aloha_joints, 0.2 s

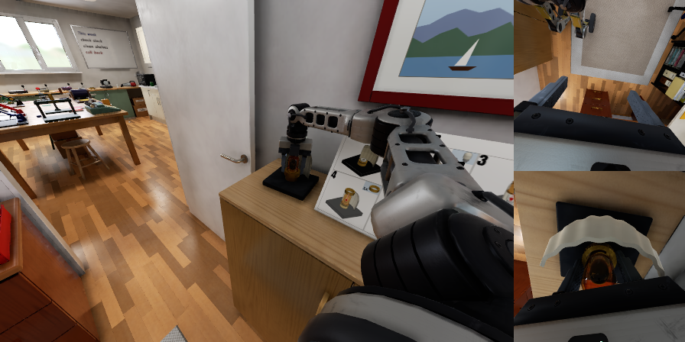R joints 115 75 -121 64 -81 86 48, 419 -586 63, 1 0 -100, -87 -50 0, 58. L joints 21 140 17 97 -31 115 -161, 225 335 409, 0 0 -100, 0 100 0, 110. Torso joints 416. Base. Head -46 30. Camera 103 -65 399, 60 -62 -50, -72 -70 0
[0.373, 2.447, 0.291, 1.693, -0.542, 2.013, -2.807, 1.00, 2.001, 1.304, -2.106, 1.124, -1.421, 1.507, 0.835, 0.52, 0.416, 0.000, 0.000, 0.000, -0.800, 0.524]

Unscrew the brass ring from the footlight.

[0.374, 2.446, 0.290, 1.693, -0.543, 2.014, -2.807, 1.00, 1.980, 1.306, -2.070, 1.126, -1.439, 1.520, 0.370, 0.41, 0.416, 0.000, 0.000, 0.000, -0.800, 0.524]
